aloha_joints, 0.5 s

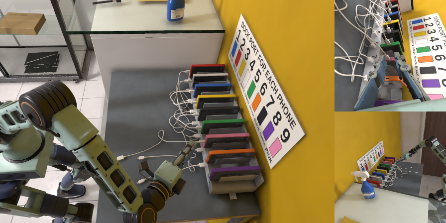R joints 24 46 -19 90 92 89 -46, 644 -118 118, 62 76 -22, 10 20 98, 22. Torso joints 266. Base. Camera 502 -477 802, 9 61 -79, 99 -10 4
[0.419, 0.795, -0.323, 1.567, 1.600, 1.555, -0.802, 0.16, 0.266, 0.000, 0.000, 0.000]

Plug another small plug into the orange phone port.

[0.129, 0.383, -0.508, 1.983, 1.501, 1.026, -0.499, 0.16, 0.266, 0.000, 0.000, 0.000]
